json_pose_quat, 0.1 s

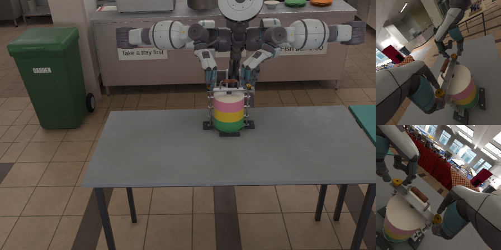R 652 -175 235, 8 1 -100, 97 24 8, 18, tips 21 31 153, 22 85 155, 9 53 89. L 650 13 235, 5 -8 -100, -66 74 -9, 17, tips 22 -33 153, 23 -85 155, 9 -55 80. Camera 2251 -185 1001, -85 -6 -53, -4 100 -4
{"right": {"position": [0.652, -0.175, 0.235], "rotation": [0.028, 0.616, 0.787, 0.028], "gripper": 0.018, "thumb": [0.021, 0.031, 0.153], "index": [0.022, 0.085, 0.155], "middle": [0.009, 0.053, 0.089]}, "left": {"position": [0.650, 0.013, 0.235], "rotation": [0.011, -0.355, 0.934, -0.046], "gripper": 0.017, "thumb": [0.022, -0.033, 0.153], "index": [0.023, -0.085, 0.155], "middle": [0.009, -0.055, 0.080]}}

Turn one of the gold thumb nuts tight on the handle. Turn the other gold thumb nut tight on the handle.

{"right": {"position": [0.652, -0.176, 0.235], "rotation": [0.021, 0.489, 0.871, 0.042], "middle": [0.009, 0.053, 0.092]}, "left": {"position": [0.649, 0.012, 0.235], "rotation": [0.023, -0.496, 0.867, -0.040], "index": [0.022, -0.084, 0.155], "middle": [0.009, -0.055, 0.082]}}
